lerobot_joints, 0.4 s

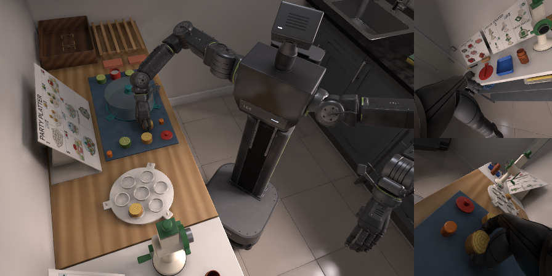R joints 105 123 -127 112 108 -50 -67, 261 -461 29, 0 0 -100, 74 67 0, 41, tips 13 12 104, 20 66 105, 5 66 105, -9 34 52, -17 33 47. L joints 28 115 -19 121 100 -53 26, 417 401 312, 0 0 -100, -100 0 0, 81, tips 13 10 103, 18 -89 104, 3 -90 105, -11 -90 102, -24 -88 86. Torso joints 767. Base. Camera 919 171 1062, -56 -28 -78, -52 85 8
{"right_j1.pos": 105.2, "right_j2.pos": 123.5, "right_j3.pos": -127.4, "right_j4.pos": 111.6, "right_j5.pos": 108.0, "right_j6.pos": -50.2, "right_j7.pos": -66.7, "right_grip.pos": 51, "right_thumb_x.pos": 13.0, "right_thumb_y.pos": 12.4, "right_thumb_z.pos": 104.3, "right_index_x.pos": 20.1, "right_index_y.pos": 66.2, "right_index_z.pos": 105.1, "right_middle_x.pos": 5.4, "right_middle_y.pos": 65.9, "right_middle_z.pos": 104.9, "right_ring_x.pos": -8.6, "right_ring_y.pos": 33.7, "right_ring_z.pos": 52.3, "right_little_x.pos": -17.4, "right_little_y.pos": 32.8, "right_little_z.pos": 47.0, "left_j1.pos": 27.5, "left_j2.pos": 115.4, "left_j3.pos": -18.7, "left_j4.pos": 121.3, "left_j5.pos": 99.6, "left_j6.pos": -53.4, "left_j7.pos": 26.0, "left_grip.pos": 100, "left_thumb_x.pos": 12.6, "left_thumb_y.pos": 10.4, "left_thumb_z.pos": 103.3, "left_index_x.pos": 17.8, "left_index_y.pos": -89.0, "left_index_z.pos": 104.3, "left_middle_x.pos": 3.3, "left_middle_y.pos": -89.5, "left_middle_z.pos": 105.2, "left_ring_x.pos": -10.6, "left_ring_y.pos": -90.1, "left_ring_z.pos": 102.1, "left_little_x.pos": -23.7, "left_little_y.pos": -87.9, "left_little_z.pos": 85.7, "t1.pos": 766.7, "forward.pos": 0.0, "left.pos": 0.0, "turn_left.pos": 0.0}

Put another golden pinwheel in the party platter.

{"right_j1.pos": 105.1, "right_j2.pos": 120.8, "right_j3.pos": -121.7, "right_j4.pos": 113.5, "right_j5.pos": 107.5, "right_j6.pos": -53.4, "right_j7.pos": -60.0, "right_grip.pos": 33, "right_thumb_x.pos": 13.3, "right_thumb_y.pos": 26.0, "right_thumb_z.pos": 102.4, "right_index_x.pos": 19.4, "right_index_y.pos": 58.9, "right_index_z.pos": 104.1, "right_middle_x.pos": 5.4, "right_middle_y.pos": 59.2, "right_middle_z.pos": 103.7, "right_ring_x.pos": -8.5, "right_ring_y.pos": 33.7, "right_ring_z.pos": 50.0, "right_little_x.pos": -17.4, "right_little_y.pos": 32.8, "right_little_z.pos": 44.7, "left_j1.pos": 27.4, "left_j2.pos": 115.4, "left_j3.pos": -18.5, "left_j4.pos": 121.3, "left_j5.pos": 99.6, "left_j6.pos": -53.4, "left_j7.pos": 26.0, "left_grip.pos": 100, "left_thumb_x.pos": 12.6, "left_thumb_y.pos": 10.4, "left_thumb_z.pos": 103.3, "left_index_x.pos": 17.8, "left_index_y.pos": -89.0, "left_index_z.pos": 104.3, "left_middle_x.pos": 3.3, "left_middle_y.pos": -89.5, "left_middle_z.pos": 105.2, "left_ring_x.pos": -10.6, "left_ring_y.pos": -90.1, "left_ring_z.pos": 102.1, "left_little_x.pos": -23.7, "left_little_y.pos": -87.9, "left_little_z.pos": 85.7, "t1.pos": 766.8, "forward.pos": 0.0, "left.pos": 0.2, "turn_left.pos": 0.0}
